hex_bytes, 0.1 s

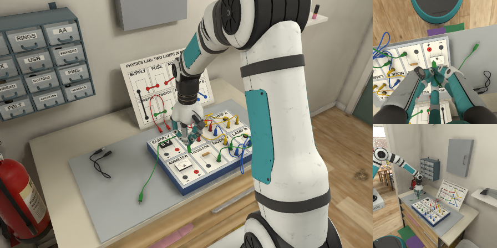R 13 618 677, 2 100 -8, -86 6 51, 4, tips 0 -10 148, 11 -4 148, 5 7 146, -7 9 148, -10 -2 147. Base. Camera 811, 1 63 77, 100 -1 0

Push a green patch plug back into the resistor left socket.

77B72D85E7D07E774CFFF800800800800800800800800800800800800800800800800800800
